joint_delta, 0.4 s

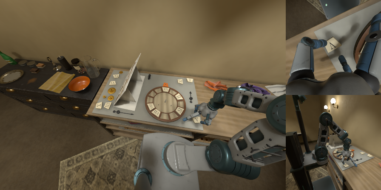R joints 83 -78 7 137 0 36 -28, 345 -187 892, 0 1 -100, 92 39 1, 59, tips 0 -39 157, 124 0 138, 0 39 157, -124 0 138. Torso joints 589. Base. Head 10 55. Camera 11 175 1556, 57 10 -82, 17 -99 0

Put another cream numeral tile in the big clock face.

R527481512496500492467500t500501500i500500500m500500500r500500500 B500500500
